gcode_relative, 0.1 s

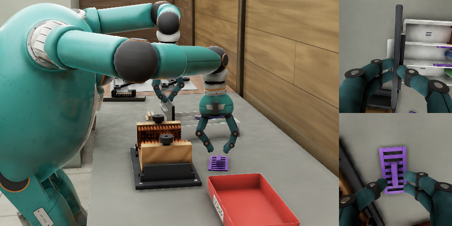R 467 -296 51, 6 -2 -100, 97 -25 7, 25, tips 0 -22 146, 12 21 147, -12 20 147. L 362 -14 127, -2 5 -100, 99 10 -1, 3, tips 0 10 144, 12 -9 146, -12 -9 146. Base. Camera 198 -1494 473, 11 96 -26, 99 -12 -1

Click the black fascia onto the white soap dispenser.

T1 G91 G1 X0.0 Y0.0 Z0.0 A0.0 B0.0 C0.0 S24.9
T2 G91 G1 X-0.2 Y0.1 Z-2.8 A0.0 B0.0 C0.0 S0.0
